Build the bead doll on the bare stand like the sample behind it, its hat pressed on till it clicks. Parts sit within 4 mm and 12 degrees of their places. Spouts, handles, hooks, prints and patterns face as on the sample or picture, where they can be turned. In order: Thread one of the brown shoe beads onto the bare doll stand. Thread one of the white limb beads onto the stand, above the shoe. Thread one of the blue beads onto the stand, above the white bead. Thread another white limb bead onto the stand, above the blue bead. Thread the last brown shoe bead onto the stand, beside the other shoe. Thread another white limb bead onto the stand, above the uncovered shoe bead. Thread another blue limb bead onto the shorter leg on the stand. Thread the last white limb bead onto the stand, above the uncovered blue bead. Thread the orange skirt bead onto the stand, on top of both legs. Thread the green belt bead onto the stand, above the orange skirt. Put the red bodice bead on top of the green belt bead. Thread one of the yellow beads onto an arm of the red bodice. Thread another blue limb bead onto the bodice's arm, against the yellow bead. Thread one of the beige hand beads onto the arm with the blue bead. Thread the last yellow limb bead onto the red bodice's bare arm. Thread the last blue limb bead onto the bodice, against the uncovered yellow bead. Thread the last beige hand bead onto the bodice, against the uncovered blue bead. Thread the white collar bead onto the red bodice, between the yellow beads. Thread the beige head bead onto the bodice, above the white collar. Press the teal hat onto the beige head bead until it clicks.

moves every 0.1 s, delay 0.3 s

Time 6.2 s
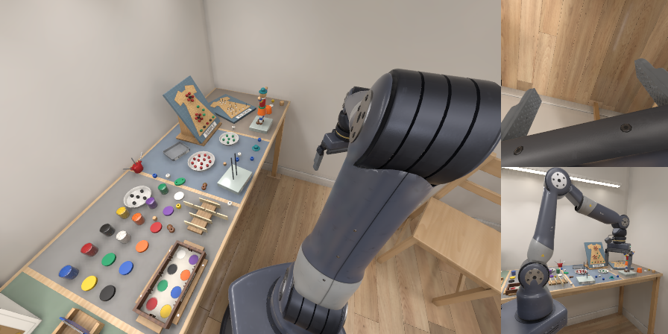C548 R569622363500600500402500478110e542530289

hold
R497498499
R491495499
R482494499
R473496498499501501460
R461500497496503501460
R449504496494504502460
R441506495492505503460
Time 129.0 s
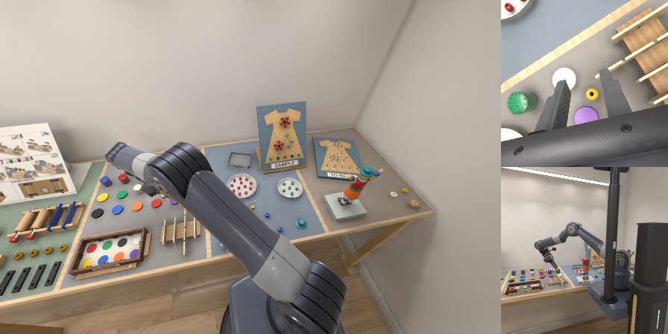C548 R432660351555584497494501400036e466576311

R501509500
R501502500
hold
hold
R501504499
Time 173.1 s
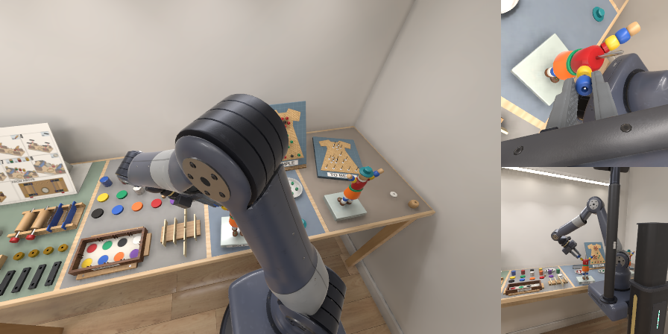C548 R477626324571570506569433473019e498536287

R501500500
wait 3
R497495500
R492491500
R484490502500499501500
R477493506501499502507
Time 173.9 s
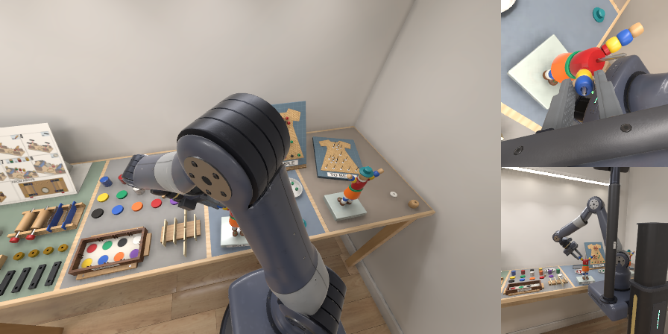C548 R479627324571570506569433473025e498536287

R468502513503498505500
R460512521505497509500
R454520527507495512500
R452523530509494514500
R451525531510494515500
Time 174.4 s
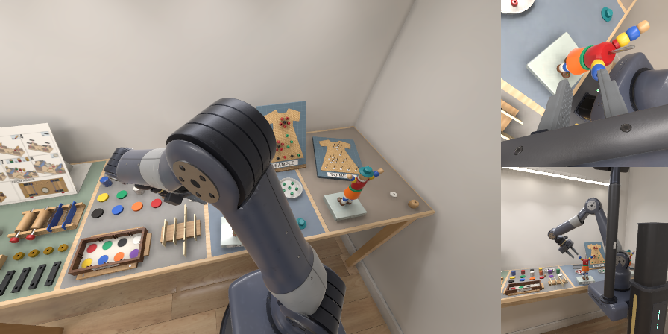C548 R465626328566574510574438473032e491540289

R452526531510494516500
R452527532510494516500
R452528531510494515500
R453530530510493515500
R456532529511493515500
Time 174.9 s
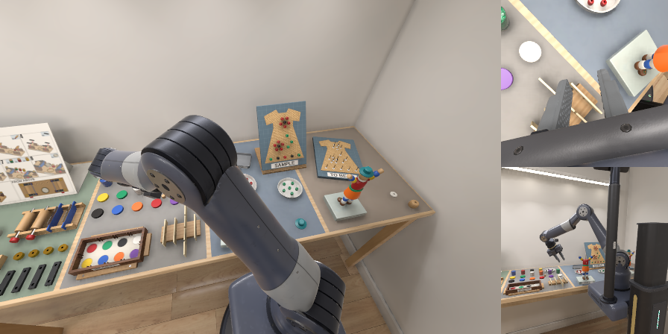C548 R438639344543586529589464474032e479550295

R462533525510494514500
R466534521509495512500
R476531515507496509500
R486527509505497506500
R494520504
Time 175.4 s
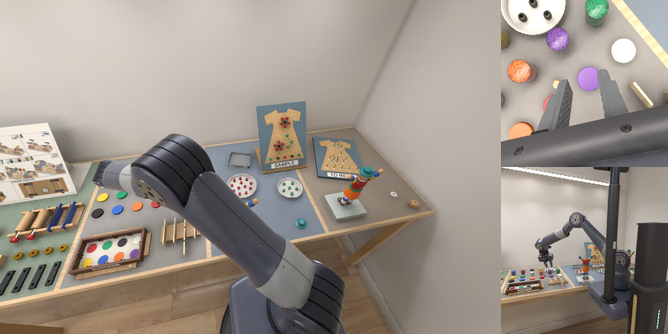C548 R414657359517587547598492480032e469562300

R499514501
R500507500
hold
hold
hold
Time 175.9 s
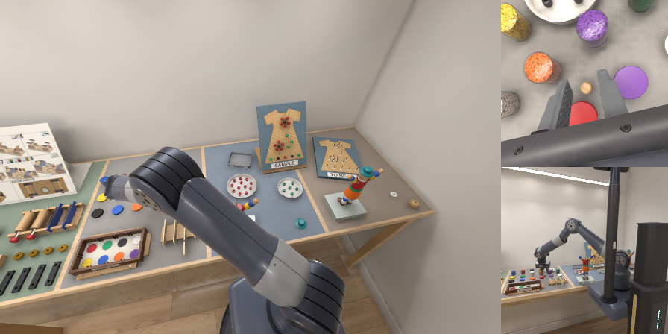C548 R408669362509585552599500483032e465569301

hold
hold
R501498499
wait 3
R501504500
R500509500500500500496
R500511500
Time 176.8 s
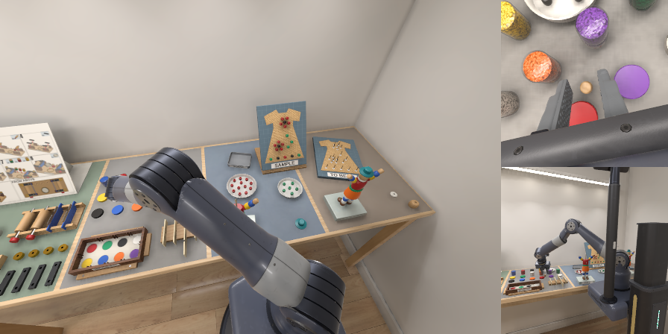C548 R408669362509585552599500483032e465569301

R500509500
R501506500
hold
R501499499
R501499499500500501481
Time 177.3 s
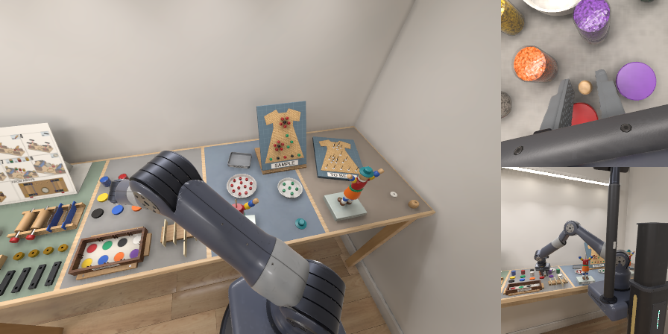C548 R408674362509585552599500483028e463572302

hold
hold
hold
hold
R501499500500500500494
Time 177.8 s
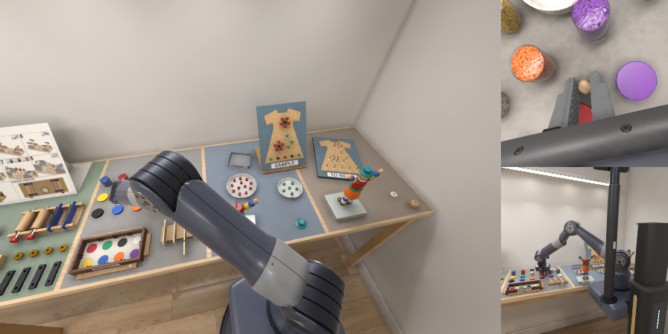C548 R408674362508585552599501483015e463571302

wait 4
R501493499
R502486498
R507481495500500499500
R513477491501499497500
R522472484501498492500
R531468478501498488500
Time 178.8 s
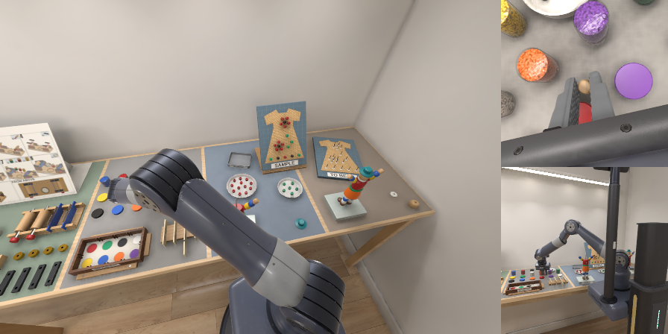C548 R409669361509585552599500483015e465568301

R537466475501498485500
R541464472500498483500
R543463470500498483500
R544464470500498483500
R544465470500498482500
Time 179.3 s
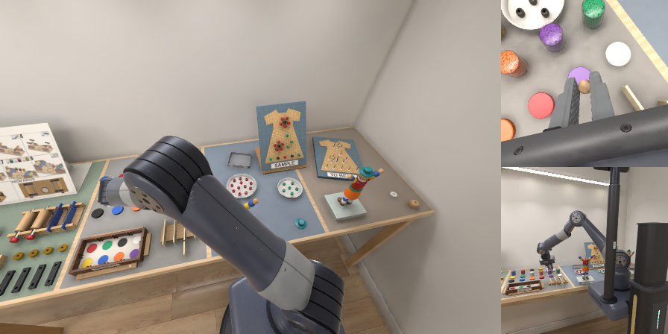C548 R425652350525580555597479488015e474553292

R544465470500498482500
R545465470499499482500
R545466470499499482500
R543470471499499483500
R541474474499499485500
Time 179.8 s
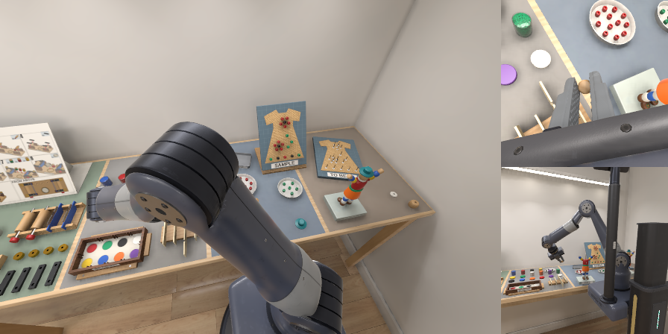C548 R449633335546568557586449491015e487541282

R535480479499500489500
R528487484499500493500
R521495491
R515501496
R508502498500501499500
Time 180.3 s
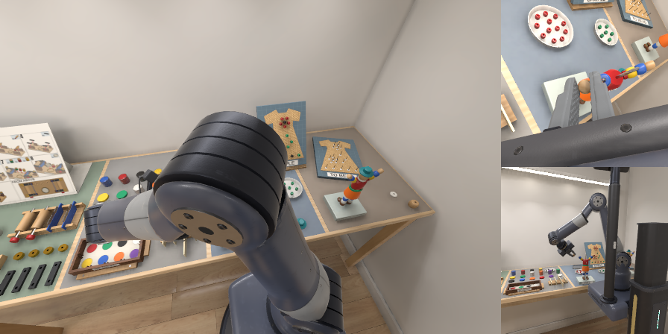C548 R468621323559557558572431494015e499534275

hold
R501500500500500500500
hold
hold
R501500502
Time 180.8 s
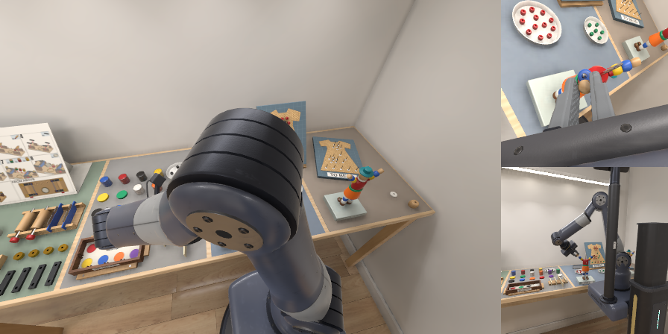C548 R472621321560556557571430493015e500533274

R501500505
R501500506
R502499506
R502499505
R502500505
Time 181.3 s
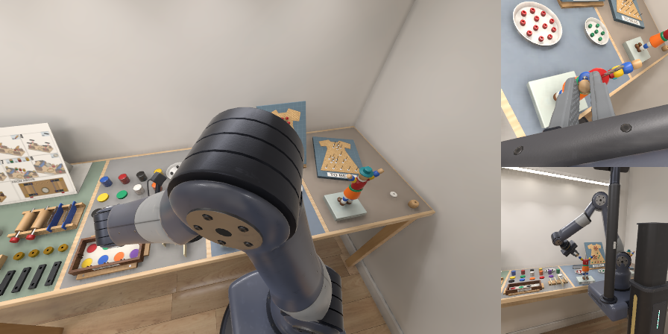C548 R472621323560556557571430493015e500533275

R502502504
R504503502
R505503500
R505503500
R505503500
